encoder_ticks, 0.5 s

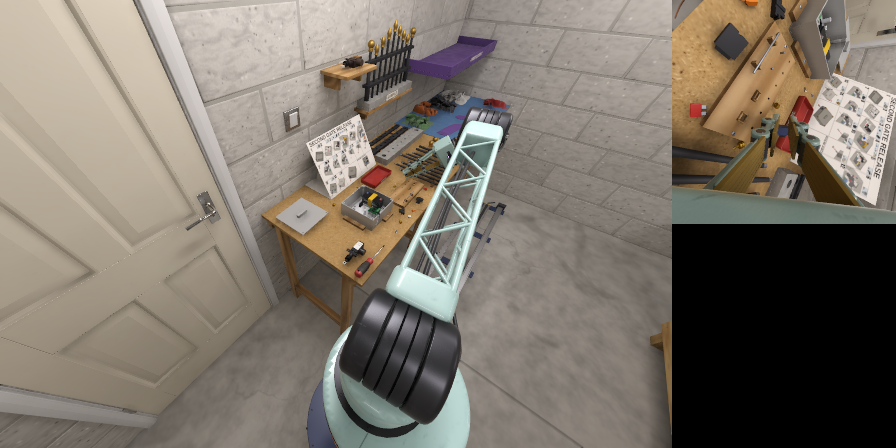R joints 81 80 41 44 87 -36, 413 -918 904, 64 43 -64, 56 32 77, 17. Torso joints 223. Base. Head -51 47. Camera 31 148 1652, 43 -53 -73, -77 -63 0
2970,2956,2512,2550,3039,1639,17,223,0,0,2048,1472,2583

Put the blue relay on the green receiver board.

3003,2963,2557,2648,3039,1810,0,223,0,0,2048,1473,2583
